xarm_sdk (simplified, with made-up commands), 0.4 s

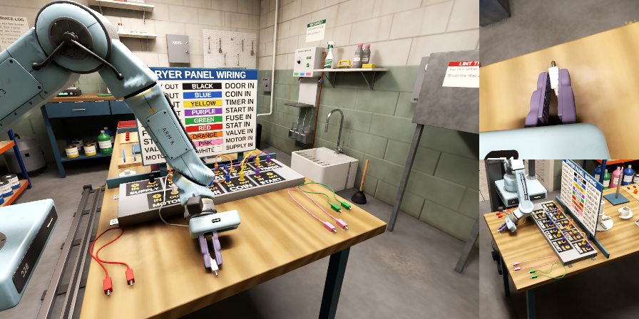R 538 -239 17, -7 -80 -59, -100 8 1, 11. Base. Camera 445 -574 358, 40 85 -35, 91 -42 1
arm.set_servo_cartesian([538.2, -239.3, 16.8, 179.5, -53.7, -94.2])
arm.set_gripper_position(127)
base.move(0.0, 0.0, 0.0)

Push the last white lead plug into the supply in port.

arm.set_servo_cartesian([538.7, -238.5, 29.3, 179.8, -49.2, -94.8])
arm.set_gripper_position(0)
base.move(0.0, 0.2, 0.0)
